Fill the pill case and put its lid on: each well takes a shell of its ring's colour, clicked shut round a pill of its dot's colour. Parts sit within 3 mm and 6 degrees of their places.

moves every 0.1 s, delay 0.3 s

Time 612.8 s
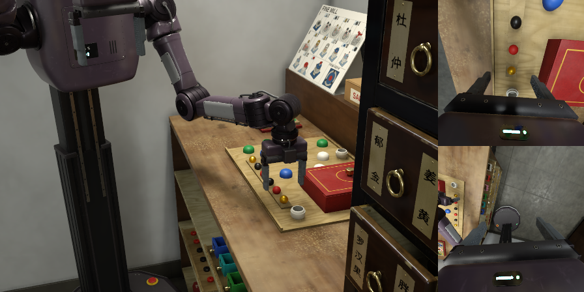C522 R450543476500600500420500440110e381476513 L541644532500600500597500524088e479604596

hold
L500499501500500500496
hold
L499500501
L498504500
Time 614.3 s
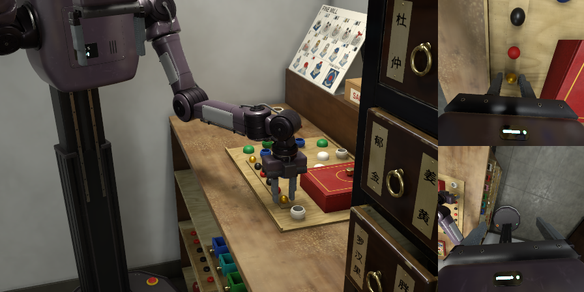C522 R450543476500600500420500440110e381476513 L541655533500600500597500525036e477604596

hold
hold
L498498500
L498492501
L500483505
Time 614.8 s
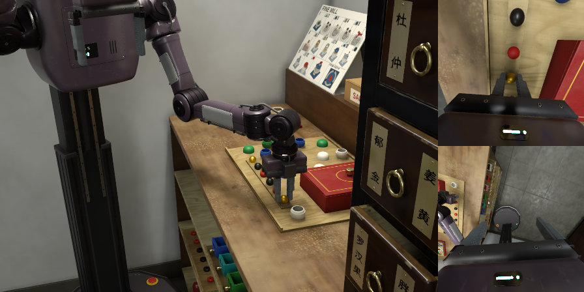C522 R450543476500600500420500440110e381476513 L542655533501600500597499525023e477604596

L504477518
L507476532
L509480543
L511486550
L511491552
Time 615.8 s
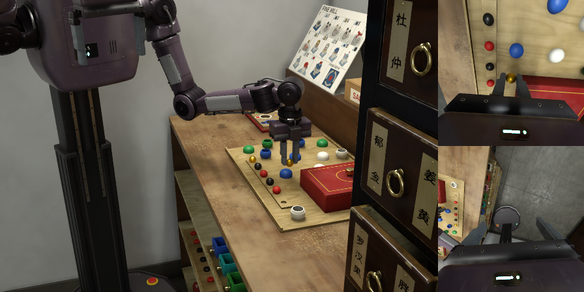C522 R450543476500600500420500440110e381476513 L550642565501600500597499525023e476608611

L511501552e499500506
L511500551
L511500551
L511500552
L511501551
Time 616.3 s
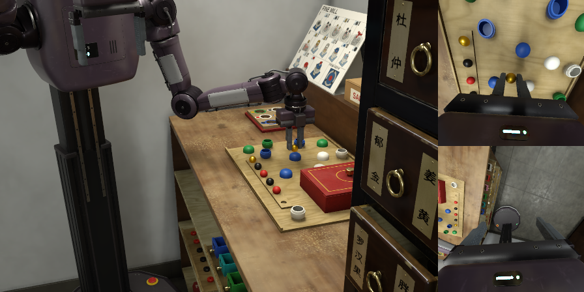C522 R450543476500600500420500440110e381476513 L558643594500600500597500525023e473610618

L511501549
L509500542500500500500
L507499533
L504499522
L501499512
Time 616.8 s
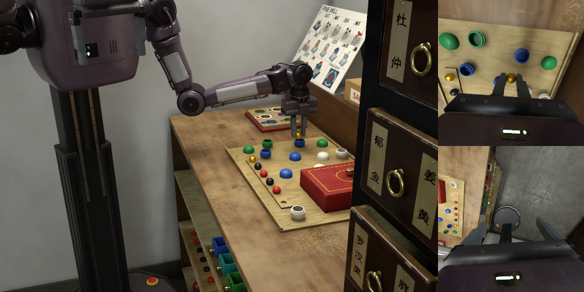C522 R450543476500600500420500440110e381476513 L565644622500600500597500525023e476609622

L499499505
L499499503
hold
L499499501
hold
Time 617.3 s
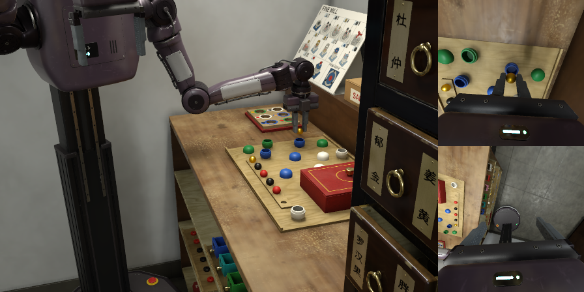C522 R450543476500600500420500440110e381476513 L567644630500600500597500525023e479607623

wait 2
L499504501
L498510502501500500500
L498513502
L499513501
L499509500
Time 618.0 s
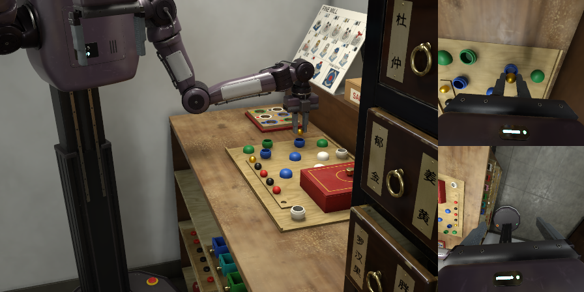C522 R450543476500600500420500440110e381476513 L568645631500600500597500525023e479607624

L498505500500500500511
hold
hold
L499499500
L499498499
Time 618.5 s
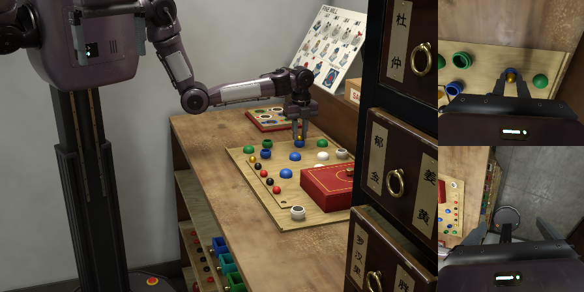C522 R450543476500600500420500440110e381476513 L568651631500600501597500525023e478608624

L498494497
L496490493500500500514
L493490482
L490493471
L489496464
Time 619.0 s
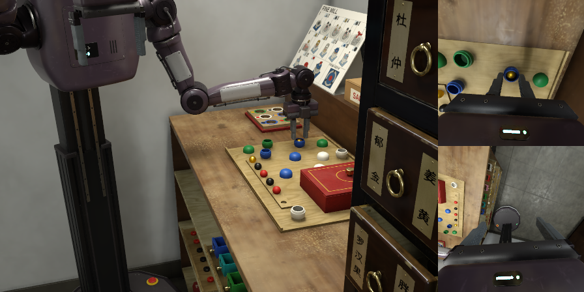C522 R450543476500600500420500440110e381476513 L567650630500600501597500525041e478608624

L488497462
L489497467
L492497475
L494498483
L496499491
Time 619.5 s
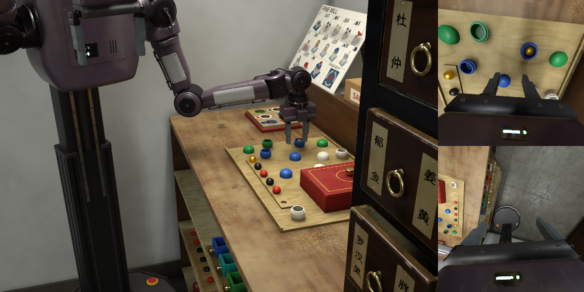C522 R450543476500600500420500440110e381476513 L562647613500600501597500525048e474609622

L497499496
L498499498
hold
hold
hold
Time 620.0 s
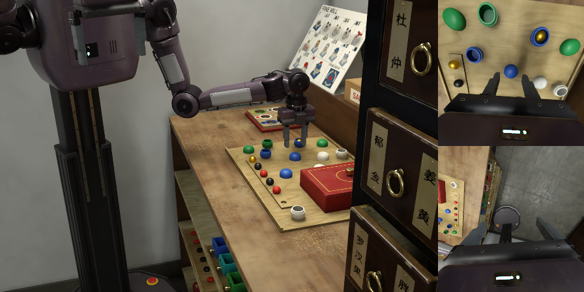C522 R450543476500600500420500440110e381476513 L560647606500600501597500525048e473610621

L499507500499500499500
L499514500
L498517500
L498516500
L498512500
L499506500
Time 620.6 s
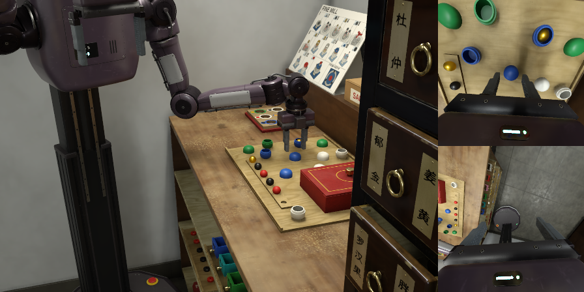C522 R450543476500600500420500440110e381476513 L560651606500600500597500525048e472610620

L499502500
hold
hold
L499499500500500500488
hold
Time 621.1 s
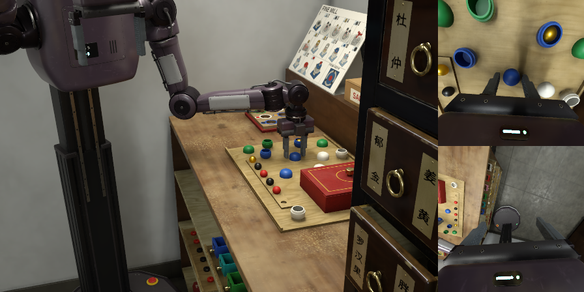C522 R450543476500600500420500440110e381476513 L560656606500600500597500525048e470610619

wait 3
L499498501500500500497
L499494501
L499487502
L500482510
L504481522
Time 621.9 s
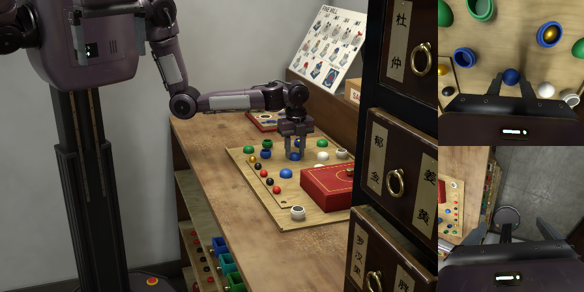C522 R450543476500600500420500440110e381476513 L560656606500600500597500525037e471610619

L507481534
L509481542
L508483542
L507486536
L505490526e510497502
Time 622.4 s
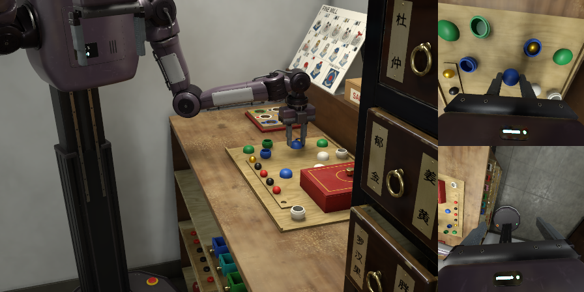C522 R450543476500600500420500440110e381476513 L562647615500600500597500525037e474609621

L502493515
L500496507
L499497504
L499498503
hold
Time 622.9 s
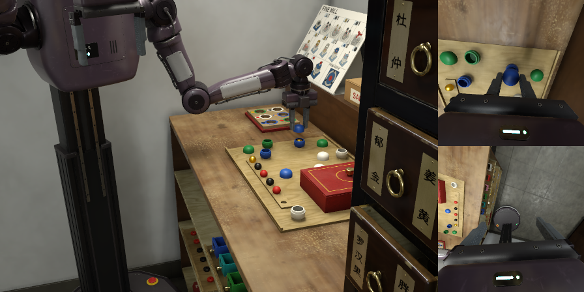C522 R450543477500600500420500440110e381476513 L567641632500600499597500525037e479608624

hold
hold
hold
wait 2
L499502498
L500505496
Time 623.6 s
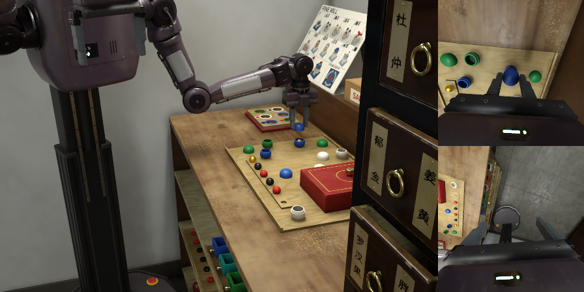C522 R450543476500600500420500440110e381476513 L567641633500600500597500525037e479607624

L500509496
L500512497
L499512498
L499510498
L499507499
L498505500
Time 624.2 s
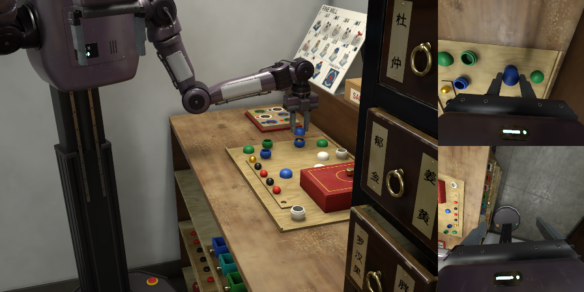C522 R450543476500600500420500440110e381476513 L568645632500600500597500525037e479608624

L498504500
L499503500
L499502500
L499501500
hold
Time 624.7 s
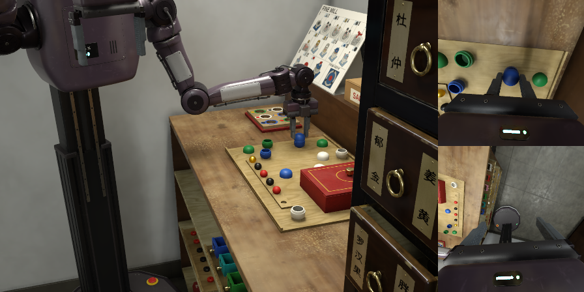C522 R450543476500600500420500440110e381476513 L568649631500600500597500525037e478608623

hold
L498499501
hold
hold
L499499500
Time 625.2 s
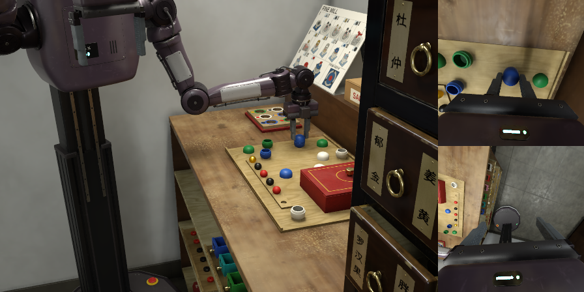C522 R450543476500600500420500440110e381476513 L568650631500600500597500525037e478608623

hold
L499499499
hold
hold
hold
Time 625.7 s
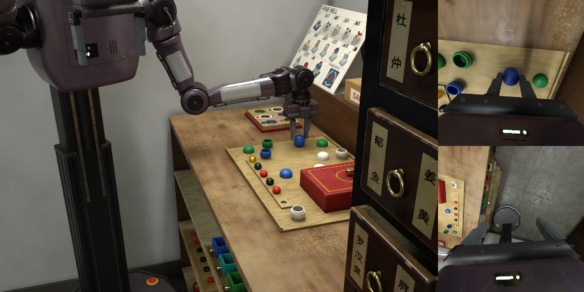C522 R450543476500600500420500440110e381476513 L568651631500600500597500525037e478608623

L499499500500500500509
hold
hold
hold
hold
hold
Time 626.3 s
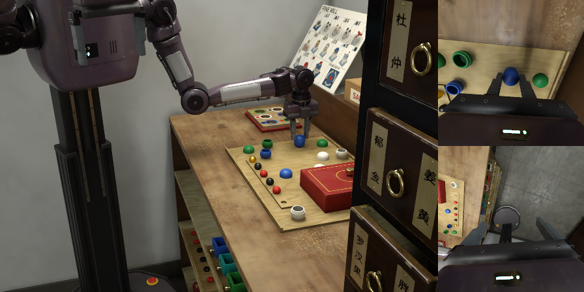C522 R450543476500600500420500440110e381476513 L568651631500600500597500525037e478608623

L498494500500500499474
L498485500
L498484500
hold
hold
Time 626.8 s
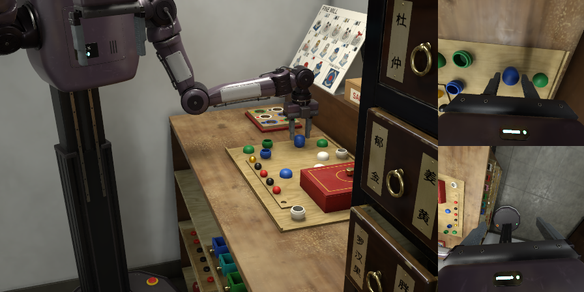C522 R450543476500600500420500440110e381476513 L568650631500600500597500525046e478608623

L499499500500500500482
hold
L499500500
L498503501
L498507501
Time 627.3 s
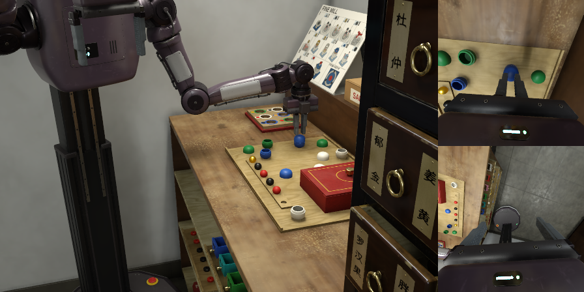C522 R450543476500600500420500440110e381476513 L568646631501600500597500525014e478608623

L498511500
L499513500
L498517500
L498521500
L499522500
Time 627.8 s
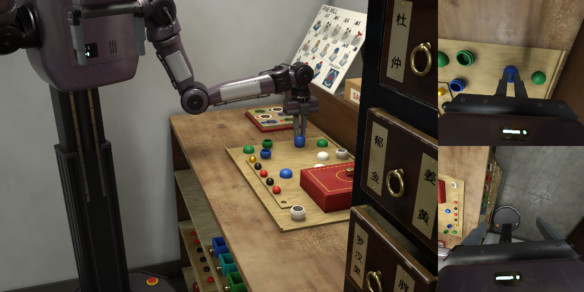C522 R450543476500600500420500440110e381476513 L568647631501600500597499525014e478608623

L499520500
L498513500
L498504500499500502528
L498498500
L498493500500501501534
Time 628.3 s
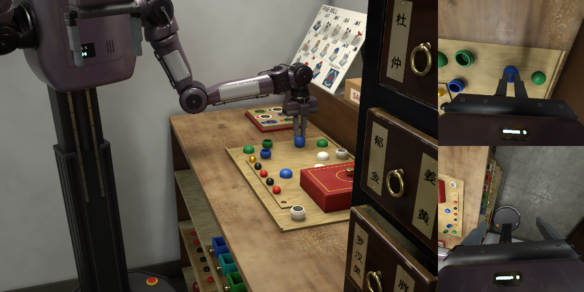C522 R449543476500600500420501440110e382476513 L568648631502600500597498525014e479608623

L497493500
L497494500500500499500
hold
L499500501
L500506501
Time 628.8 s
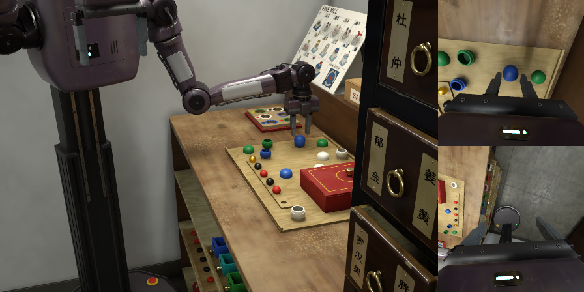C522 R451543476500600500420500440110e382476513 L568646631500600500597500524048e479608624

L500510500
L498510500
L498508500
L498504500
hold
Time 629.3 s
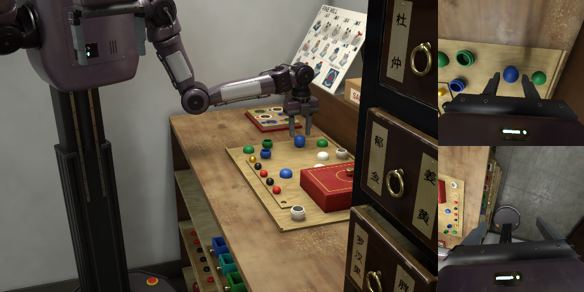C522 R450543476500600500420500440110e381476513 L568648631500600500597500524048e478608623

hold
L499499500500500500488
hold
hold
hold
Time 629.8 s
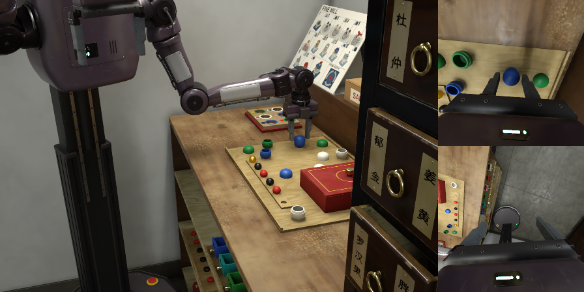C522 R450543476500600500420500440110e381476513 L568651631500600500597500524048e478608623

hold
hold
L499498500500500500497
L499495500
L498489500
L498483500
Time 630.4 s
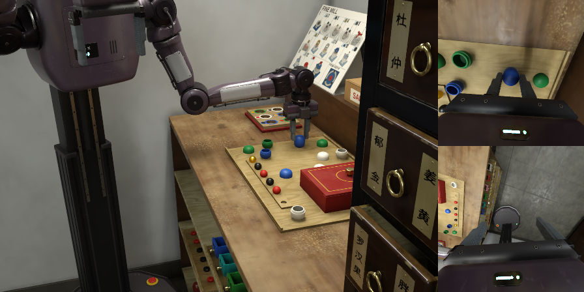C522 R450543476500600500420500440110e381476513 L568651631500600500597500524037e478608623

L499481501
L499482501
L499486500
L499491500
L498495500
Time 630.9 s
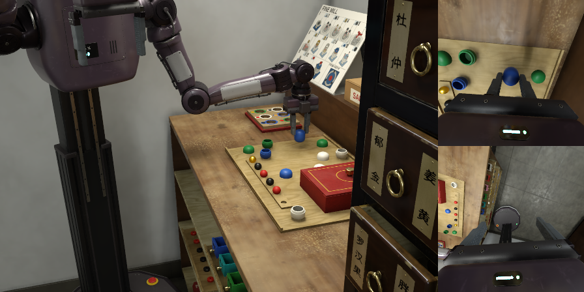C522 R450543476500600500420500440110e381476513 L568646631500600500597500524037e479608624

L498498500
hold
hold
hold
L498499509
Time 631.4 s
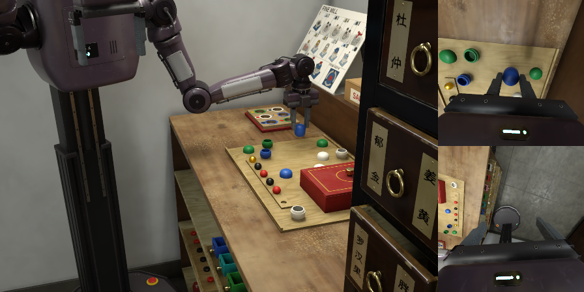C522 R450543476500600500420500440110e381476513 L568641631500600500597500524037e480607624

L497498520
L496498534
L495498546
L494497552
L494497553
L494497554
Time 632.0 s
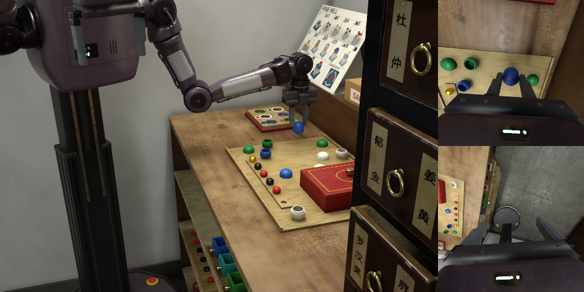C522 R450543476500600500420500440110e381476513 L567640639500600500597500525037e480607626

L494497555501500500500
L495497555
L495497554
L494497553
L494497552
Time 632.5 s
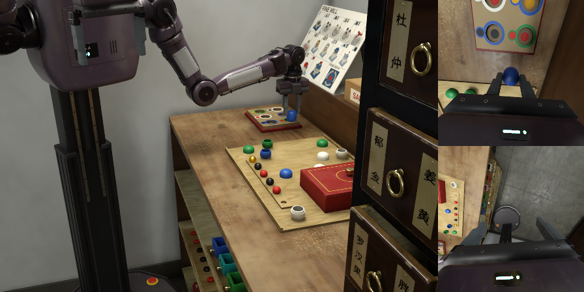C522 R450543476500600500420500440110e381476513 L565640669500600500597500524037e484604634

L495497545
L496497536
L497498523
L497498513
L498498506
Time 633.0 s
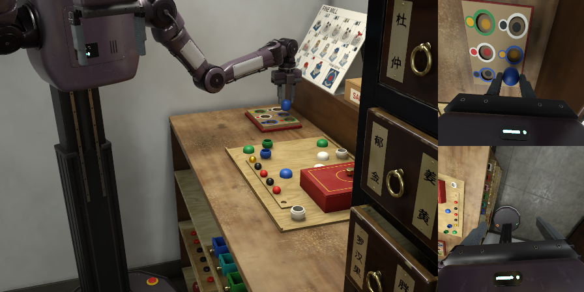C522 R450543477500600500420500440110e381476513 L564639698500600500597500524037e490596646

L498499503
hold
hold
hold
L498501500
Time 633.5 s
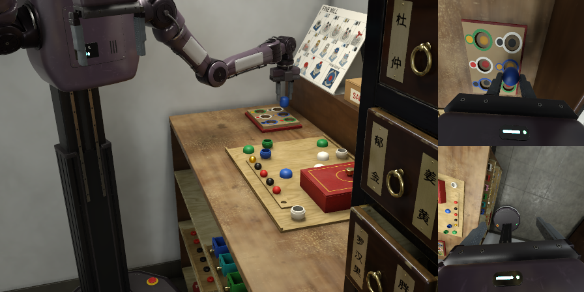C522 R450543476500600500420500440110e381476513 L563638705500600500597500524037e492593650

L497504500
L497508500
L497511500
L497514500
L498515500
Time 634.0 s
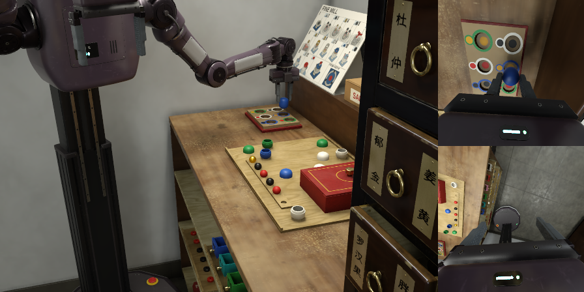C522 R450543476500600500420500440110e381476513 L563640705500600500597500524037e492594650

L499512500
L499508500
L499505500
L498503500500500499509
hold
